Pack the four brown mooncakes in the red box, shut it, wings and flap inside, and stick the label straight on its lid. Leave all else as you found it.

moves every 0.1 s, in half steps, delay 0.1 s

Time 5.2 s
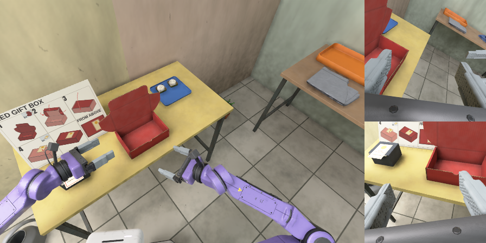C553 R495671333421538549549491587094e610670267 L439658337568521571573473438094e348681245

hold
R500496500 L500496500
R500488500e500488500 L500488500e500488500
R500476500e500476500 L500476500e500476500
R500460500e500460500 L500460500e500460500
R500446498e500448500 L500446498e500450502
R500434498e500438500 L500434500e502440504
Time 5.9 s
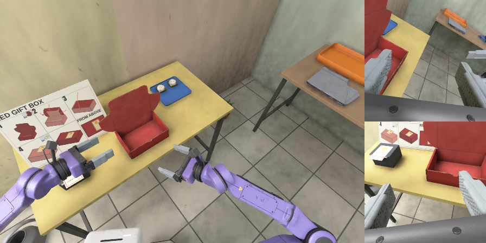C553 R495667333421538549549491587094e610665267 L439654337568521571573473438094e348676245

R500428500e498434500 L500428500e502436504
R500438500e500440500 L500438500e500442502
R500440500e500442500 L500440500e500444500
R500444500e500444500 L500444500e500444500
R500444500e500444500 L500444500e500444500
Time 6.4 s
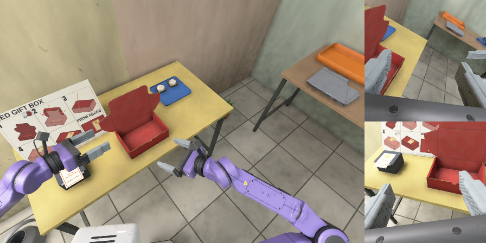C553 R495655333421538549549491587094e610655267 L439642337568521571573473438094e348667246

R500448500e500446500 L500446500e500446498
R500446500e500446500 L500446500e500446500
R500446500e500446500 L500448500e500446498
R500444500e500446500 L500446500e500446500
R500448500e500448500 L500448500e500448500
